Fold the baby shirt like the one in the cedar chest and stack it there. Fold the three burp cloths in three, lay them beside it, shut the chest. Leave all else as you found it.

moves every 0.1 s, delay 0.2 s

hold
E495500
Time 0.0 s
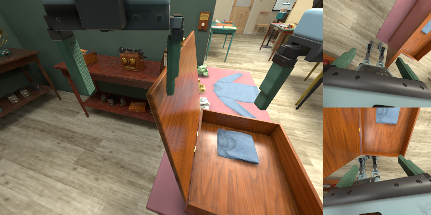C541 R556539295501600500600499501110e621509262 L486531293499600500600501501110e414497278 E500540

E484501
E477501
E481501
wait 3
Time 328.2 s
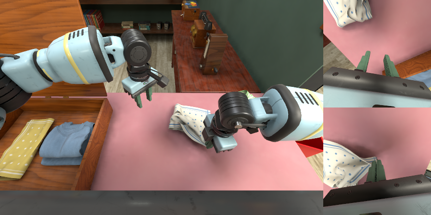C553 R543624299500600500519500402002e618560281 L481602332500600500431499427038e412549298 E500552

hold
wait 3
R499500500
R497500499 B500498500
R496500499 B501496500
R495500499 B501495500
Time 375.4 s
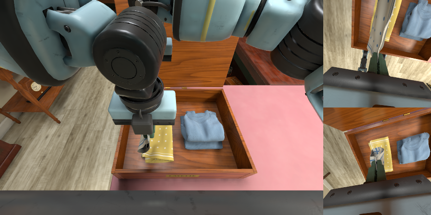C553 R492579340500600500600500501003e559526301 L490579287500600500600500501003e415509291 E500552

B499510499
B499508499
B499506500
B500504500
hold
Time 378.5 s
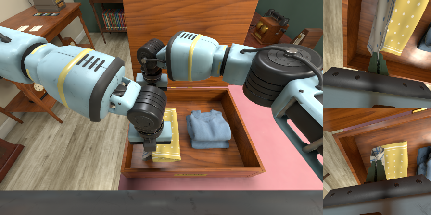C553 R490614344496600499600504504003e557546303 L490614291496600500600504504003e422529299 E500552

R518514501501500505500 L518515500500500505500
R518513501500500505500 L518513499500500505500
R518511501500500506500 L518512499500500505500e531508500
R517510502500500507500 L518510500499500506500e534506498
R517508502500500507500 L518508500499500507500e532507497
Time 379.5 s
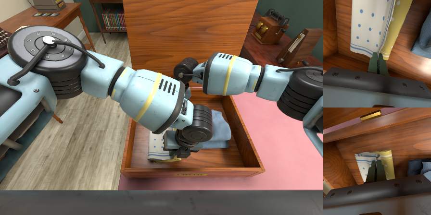C553 R508627344477597499597523504003e581556301 L508627292476597500597524503003e453538300 E500552

hold
R500499501500500500517 L502499499499499500517
R503499501500501497500 L505499499500500498500
R507498501500501494525 L508499500500500495528
R510499501500500491500 L510498501500500491500
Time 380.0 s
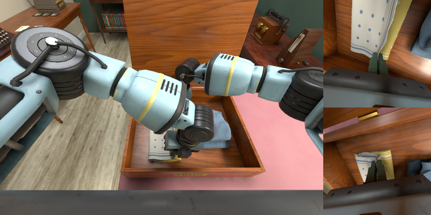C553 R508627345477597499597523504018e581555301 L509627292477597499597523504015e453539300 E500552

R512500500500499490508 L512499501500500489508
R513500500500500490500 L513499500500500489500
R514498500500500490500 L514498500500500491500
R512493500500500492500 L512492500500500493500
R508486500500500495500 L508486500500500495500
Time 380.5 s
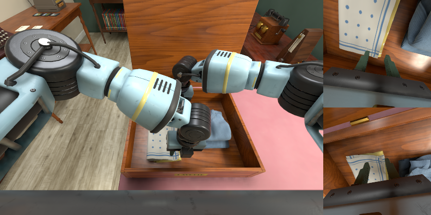C553 R514626345491600500600509504042e579552301 L514626292492600500600508504042e449540301 E500552

R502477499500500497500e500482501 L502478499500500497500e494485499
R497471497 L497471497
R495468496 L495468497
R496471497 L495471497
R498482499 L497482498500500500500
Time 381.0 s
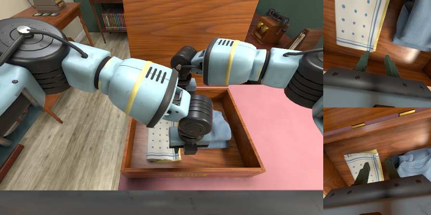C553 R516615344500600500600500504042e579543302 L517615292500600500600500504042e445533301 E500552

hold
R500500500
hold
R500499499500501500496 L499499500500501500496
R501494497500505500500 L492494499500505500500
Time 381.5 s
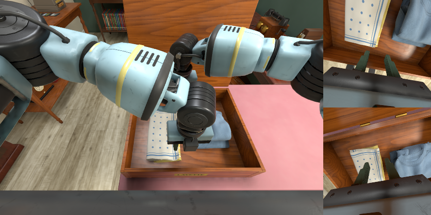C553 R516609344500600500600500504042e579541302 L516609291500600500600500504042e443530300 E500552

R502488495500511500500 L485488499500511500500
R503484494500514500500 L481484499500514500500
R504484492500515500500 L479484499500515500500e478489498
R506485491500516500500 L477485501500516500500e476488497
R507486490500517500500 L475486501500516500500
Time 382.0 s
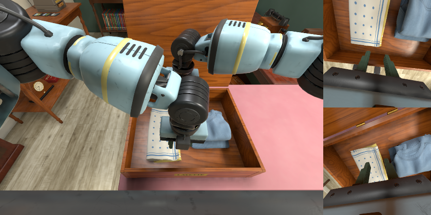C553 R517603341500600500599500487038e582537301 L509603290500600500599500487038e435526300 E500552

R506488489499518500500 L474488502500517500500
R507490488499518500500 L473491502501518501500
R508491487500518500500 L472493504501518501500
R510491486500518500500 L472494505500517500500
R511492485499519500500 L471494506500517500500
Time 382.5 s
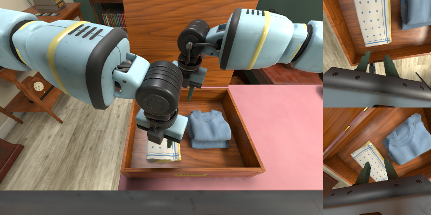C553 R520597336500600500591500459038e587533299 L497597291500600500591500460038e423524298 E500552

R511492485499519500500e514489493 L470495506500518501500e469499491
R512492484499518499500 L470495508500518501500e470499489
R513493483499518499500 L470495509500518500500e469500487
R514495483500518500500 L470496510500517500500
R514496482500517500500 L470497511500517501500
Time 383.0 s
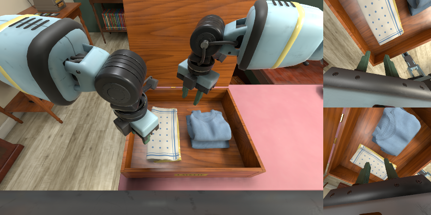C553 R526592327500600500569500428038e596527294 L479594294500600500571500429038e402524291 E500552

R514495483500516500500 L471497511500516501500
R514498483499516500500 L472499511500515500500
R513499484499515500500 L473499511501514500500
R512499485500513500500 L476499510501513500500
R507499491500508500500 L486500506500508500500
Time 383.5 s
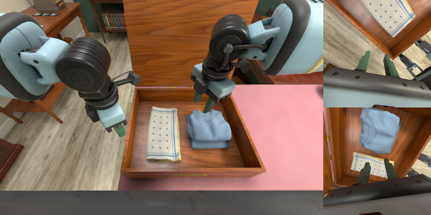C553 R533590319500600500546500411038e604526290 L465592299500600500549499413038e390526285 E500552

R503500497
L500500501
L500500501500500501500
L500500500
hold
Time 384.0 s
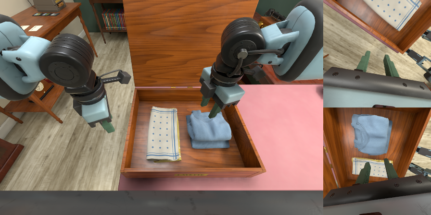C553 R537590315500600500534500406038e608525287 L458592302500600500538500407038e385528281 E500552

B500499500
B500497500
R500500500 B501495500
B501494500
B501492500
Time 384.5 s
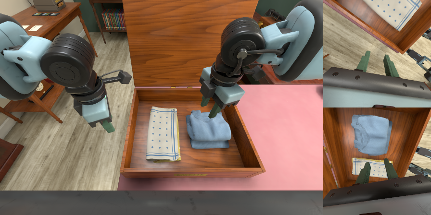C553 R537590315500600500534500406038e608525287 L458592302500600500538500407038e385528282 E500552

B501490500
B501488500
B501486500
B502484500
B502482499
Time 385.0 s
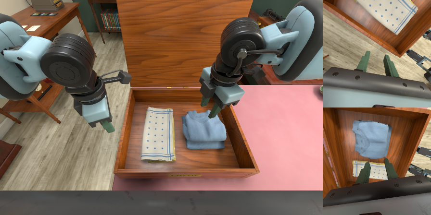C553 R537590315500600500534500406038e608525287 L458592302500600500538500407038e385528282 E500552

B502481499
B502479500
B503478500
B503476500
B503474500
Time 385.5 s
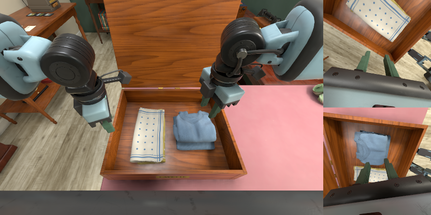C553 R537590315500600500534500406038e608525287 L458592302500600500538500407038e385528282 E500552

B503473500
B503472499
B503470499
B503469500
B504468500
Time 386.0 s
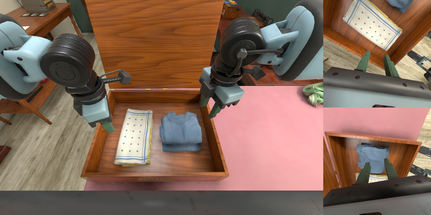C553 R537590315500600500534500406038e607525287 L458592302500600500538500407038e383528281 E500552

B504467500
B504465499
B504464499
B504464500
B504463500
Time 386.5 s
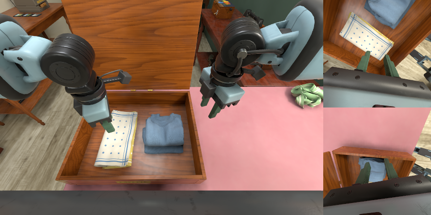C553 R537590315500600500534500406038e606525287 L458592302500600500538500407038e383528281 E500552

B504462499
B504461499
B504461500
B504460500
B505460500
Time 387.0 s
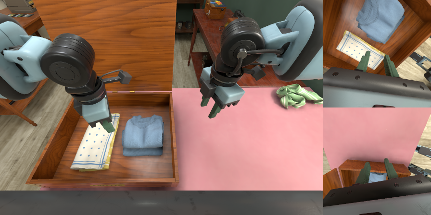C553 R537590315500600500534500406038e608525287 L458592302500600500538500407038e385528282 E500552

B505460499
B504459499
B504459499
B505459500
B505459500
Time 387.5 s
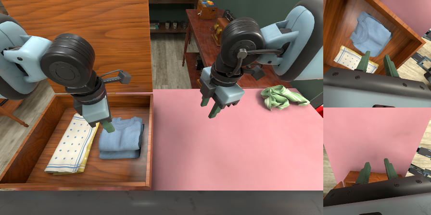C553 R537590315500600500534500406038e608525287 L458592302500600500538500407038e385528282 E500552

B504459500
B504459499
B505460499
B505460499
B504460500
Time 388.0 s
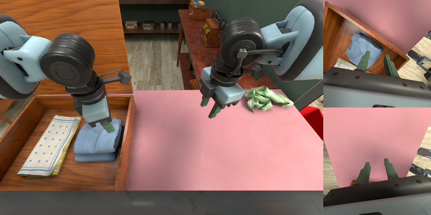C553 R536590315500600500534500406038e608525287 L458592302500600500538500407038e385528282 E500552

B504461500
B504462500
B504462499
B504463499
B504464500
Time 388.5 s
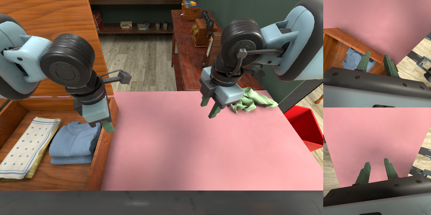C553 R537590315500600500534500406038e608525287 L458592302500600500538500407038e385528282 E500552

B504465500
B504466500
B504467499
B504468499
B503470500
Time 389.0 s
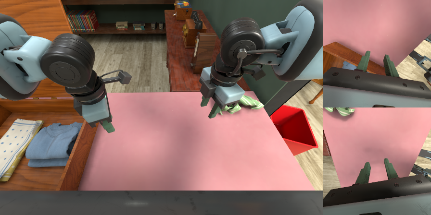C553 R537590315500600500534500406038e606525287 L458592302500600500538500407038e383528281 E500552

B503471500
B503472500
B503473499
B503475500
B503477500
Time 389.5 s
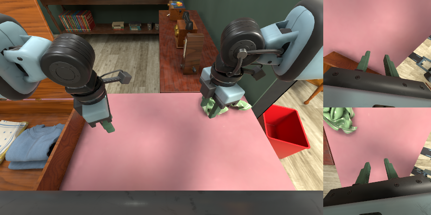C553 R537590315500600500534500406038e607525287 L458592302500600500538500407038e383528281 E500552

B502479500
B502480499
B502481500
B502483500
B502485500
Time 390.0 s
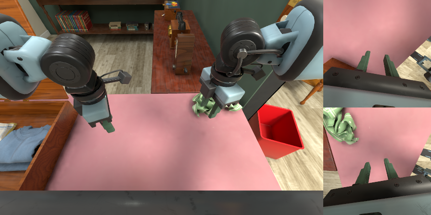C553 R537590315500600500534500406038e608525287 L458592302500600500538500407038e385528282 E500552

B501487500
B501489500
B501491500
B501492499
B501494500
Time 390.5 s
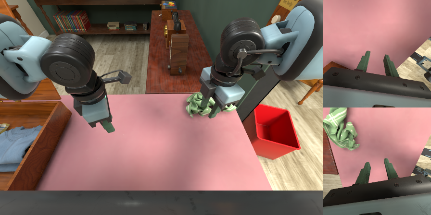C553 R536590315500600500534500406038e608525287 L458592302500600500538500407038e385528282 E500552

B500496500
hold
hold
hold
hold
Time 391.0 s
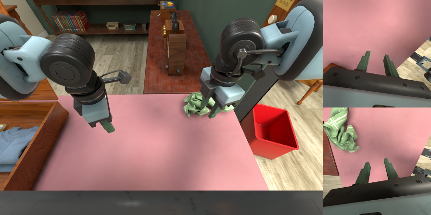C553 R536590315500600500534500406038e608525287 L458592302500600500538500407038e385528282 E500552

hold
hold
hold
R506500496500501500500 L510503505501495500503
R513500493500502500500 L520507509502491499500
R517500491500502500500 L525509511502489499500
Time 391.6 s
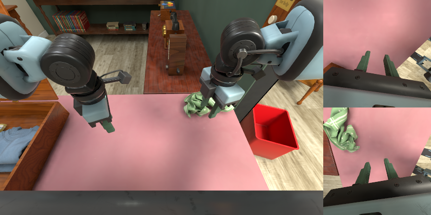C553 R537590315500600500534500406038e608525287 L459592302500600500539500408040e385528282 E500552

R518500491500502500500 L526509512503488499500
R517500490500502500500 L526510513503487499500
R518500489500503500500 L527511513503486499500
R519500488500503499500 L529512514503486499500e530502515
R519500488500503499500 L530512514503486499500e531502514
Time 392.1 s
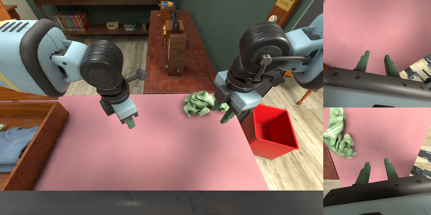C553 R547590309499600500529500404038e618527280 L474598309501600506561504421041e399530291 E500552

R519500488500503500500e516500483 L530512514503486499500e531504513
R519500487 L530512514504485499500e530505511
R520500487500502500500 L531513514504485498500e532506510
R520501487499503500500 L531514513503485498500
R519500487499504500500 L531514513503485498500
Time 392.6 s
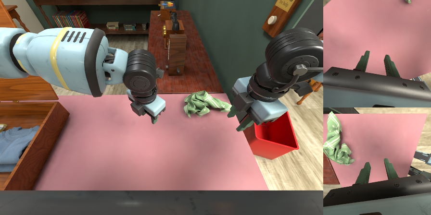C553 R556590303500600501526501403038e626528272 L488604317500599511578507438041e413532297 E500552

R519500486500504500500 L531513513503485498500
R519501486500504499500 L531514513503485497500
R519502486500504499500 L531514513504485497500
R518503486500504500500 L530515513504486497500
R517503486500505500500 L529515512503486497500e531511500
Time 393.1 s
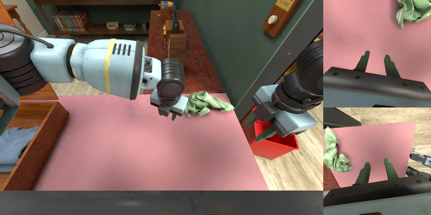C553 R568590295500600500518500402038e636532258 L506613325499598518594507466041e434539302 E500552

R517503487500505500500 L529514512503487497500e530510498
R516504487500504500500 L528514511503487497500e530511497
R516504487500503500500 L526514510503487497500
R515504487499503500500 L525514510503488497500
R514503489500504500500 L524512510503489497500
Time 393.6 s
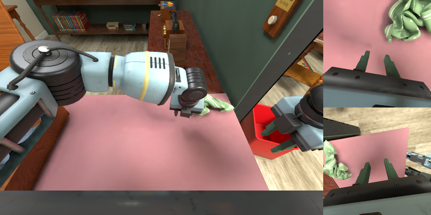C553 R577592287500600500510500400038e642537245 L522620331499597523600503491041e451545301 E500552

R512504490500503500500 L521511509502490498500
R507502493500502500500 L512507505501494499500
L504502501501498499500
L500500500
hold
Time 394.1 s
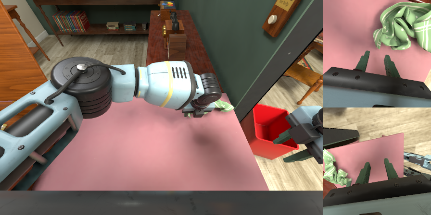C553 R582593283500600500505500400038e644541238 L530625335498597526600501505041e460550298 E500552

L500501501500500500493
L500505503
L500510506
L500513507
L501514508
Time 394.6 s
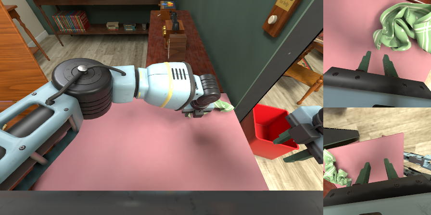C553 R582593283500600500505500400038e644541238 L530627336499597526600500505034e461552298 E500552

L501515507
L500514506
L499514505
L500512504
L500508502
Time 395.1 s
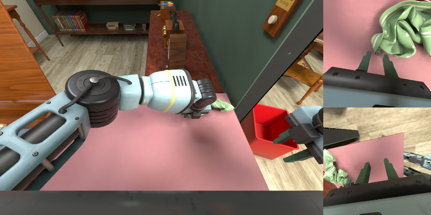C553 R582593283500600500505500400038e644540238 L530634339499597526600500505034e463557297 E500552

Le502498500
hold
L500500500500500500494
hold
hold
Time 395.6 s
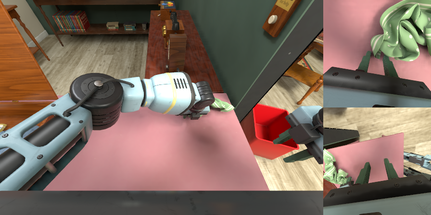C553 R582593283500600500505500400038e644540238 L530637340499597526600500505034e465558296 E500552

hold
L500500500500500500495
hold
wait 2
L500500500500500500494
hold
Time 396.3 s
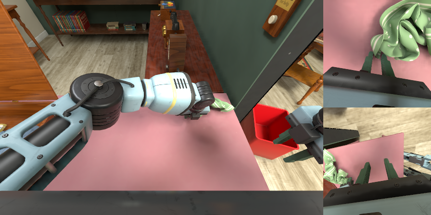C553 R582593283500600500505500400038e644540237 L530637340499597526600500505023e465558296 E500552

hold
hold
L500500500500500500493
hold
hold
hold
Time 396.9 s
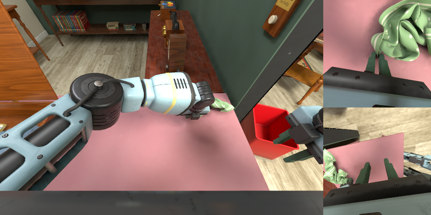C553 R582593283500600500505500400038e644540237 L530637340499597526600500505010e465558296 E500552

L500500500500500500497
hold
L500500500500500500503
hold
L500500500500500500495
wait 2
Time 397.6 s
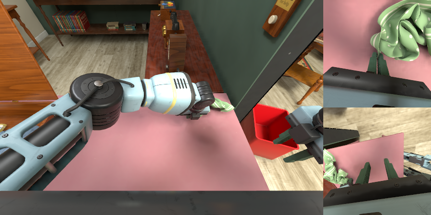C553 R582593283500600500505500400038e644540237 L530637340499597526600500505005e465558296 E500552

hold
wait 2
R499500502 L498486497499503501500
R497500503 L496471494497506501500
R496500503 L493465493497507502500
R495500503 L492466492497508502500
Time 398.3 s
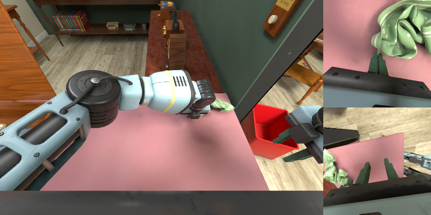C553 R582593284500600500505500400038e644540238 L529633339499597525600501502002e464557296 E500552

R496500503 L490466493497510502500e485477506
R496500503 L488467493496512502500e482476505
R495500504 L485466492496514502500e481478505
R495500504 L483465491496515503500e478479503
R495500504 L480465491497516503500e475478502
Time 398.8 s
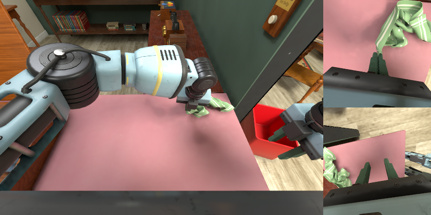C553 R579593285500600500505500400038e643539241 L524614335500598519599503484002e455544300 E500552

R495500503 L478467491497516502500
R495500503 L476470490496516502500
R495500504 L474474489496517503500
R495500504 L472482489496517503500
R495500504 L471489489496517503500
